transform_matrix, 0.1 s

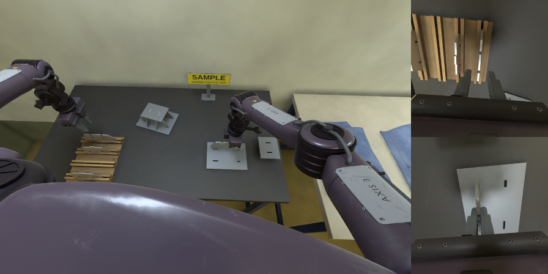R 526 21 888, 0 1 -100, -97 -26 0, 5. L 382 643 975, 0 -1 -100, 97 25 0, 30. Base. Camera 121 25 1625, 48 15 -87, 29 -96 0
right matrix: 0.261 -0.965 -0.001 0.526 -0.965 -0.261 0.005 0.021 -0.005 0.000 -1.000 0.888; gripper: 0.005
left matrix: -0.254 0.967 0.000 0.382 0.967 0.254 -0.005 0.643 -0.005 -0.002 -1.000 0.975; gripper: 0.030
base: 0.000 0.000 0.000

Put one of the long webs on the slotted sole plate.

right matrix: 0.262 -0.965 -0.001 0.526 -0.965 -0.262 0.008 0.021 -0.008 -0.001 -1.000 0.884; gripper: 0.000
